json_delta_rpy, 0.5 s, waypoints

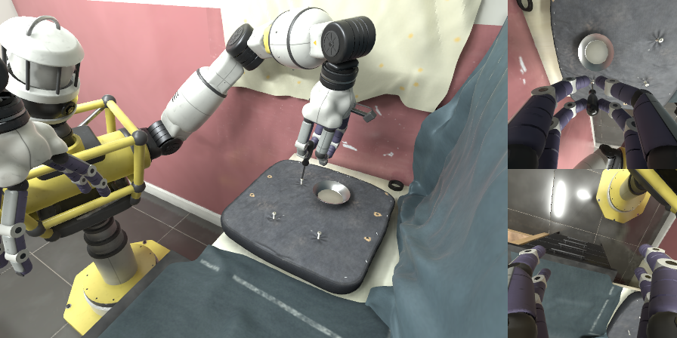R 479 -83 218, 0 0 -100, -58 81 0, 202, tips 29 -117 235, 29 116 235, -29 116 235, -29 -116 235. L 684 584 227, -18 13 -97, 22 -96 -17, 11, tips 29 19 235, 29 -18 235, -29 -22 235, -29 24 235. Camera 1106 -32 672, -62 53 -58, 65 76 0

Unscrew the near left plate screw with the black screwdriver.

{"right": {"position": {"x": 0.3, "y": -0.2, "z": 0.2}, "index": {"index_x": 0.0, "index_y": -0.1, "index_z": 0.0}, "middle": {"middle_x": 0.0, "middle_y": -0.1, "middle_z": 0.0}, "ring": {"ring_x": 0.0, "ring_y": 0.1, "ring_z": 0.0}}, "left": {"position": {"x": -16.6, "y": 20.3, "z": 3.5}, "rotation": {"roll": 7.0, "pitch": -11.7, "yaw": 53.4}, "thumb": {"thumb_x": 0.0, "thumb_y": 0.4, "thumb_z": -0.5}, "index": {"index_x": 0.0, "index_y": -0.2, "index_z": 0.1}, "middle": {"middle_x": 0.0, "middle_y": 47.8, "middle_z": -25.7}, "ring": {"ring_x": 0.0, "ring_y": -49.7, "ring_z": -26.2}}}
